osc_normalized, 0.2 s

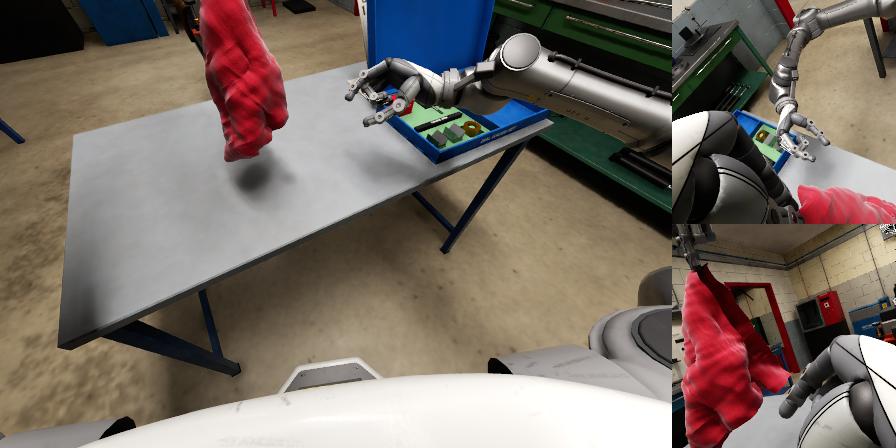R 579 -120 1012, -24 87 -44, 84 41 36, 27, tips 14 21 134, 17 81 135, 7 47 80, -11 43 71. L 636 90 1251, -1 7 -100, 12 99 6, 0, tips 17 -44 135, 18 -57 136, 7 -48 68, -11 -46 60. Base. Head -8 54. Camera 128 -11 1270, 58 -8 -81, -14 -99 0

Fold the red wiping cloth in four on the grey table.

[-0.017, 0.020, 0.010, 0.017, 0.265, -0.089, 0.48, 0.000, 0.000, 0.000, 0.000, 0.000, 0.000, 0.000, 0.000, 0.000, 0.000, 0.000, 0.000, -0.048, -0.093, 0.019, 0.021, -0.017, -0.219, 1.00, 0.000, -0.001, 0.006, 0.000, 0.000, 0.000, 0.000, 0.000, 0.000, 0.000, 0.000, 0.000, 0.000, 0.000, 0.000, 0.000, 0.000]
